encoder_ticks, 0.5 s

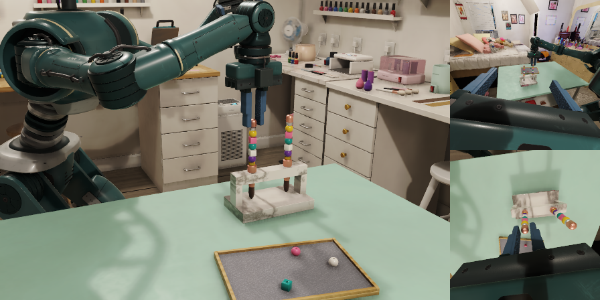R joints 88 42 -69 84 -94 109 -87, 520 -253 210, 0 0 -100, 79 62 0, 21. L joints 48 55 1 94 -51 82 -49, 449 288 421, 27 -96 -10, -94 -24 -22, 110. Torso joints 304. Base. Camera 569 -1219 470, -11 94 -32, 99 11 0
3054,2528,1259,3004,982,3292,1058,21,2595,2676,2058,3113,1470,2984,1485,110,304,0,0,2048

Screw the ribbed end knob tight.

3060,2530,1251,3007,985,3287,446,21,2595,2676,2058,3113,1470,2984,1485,110,304,0,0,2048
